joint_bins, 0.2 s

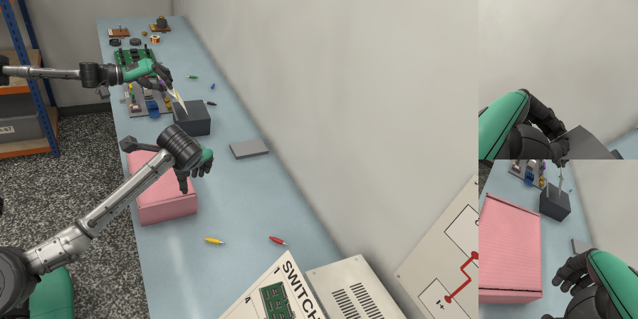R joints 72 34 -45 73 80 -78 -37, 622 -155 166, 3 0 -100, 46 89 1, 39, tips 15 20 125, 21 74 125, 4 73 125, -13 75 122, -27 76 109. L joints 38 48 -36 107 -12 -38 66, 664 230 190, 76 -3 -65, -65 2 -76, 0, tips 15 -40 123, 21 -51 125, 4 -52 125, -12 -49 121, -28 -50 110. Torso joints 239. Base. Camera 475 -693 742, 34 66 -67, 92 -37 11

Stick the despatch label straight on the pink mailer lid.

128 128 128 128 128 128 128 103 128 128 128 128 128 128 128 128 128 128 128 128 128 128 128 130 112 117 142 113 102 128 0 128 128 128 128 128 128 128 128 128 128 128 128 128 128 128 129 128 128 128
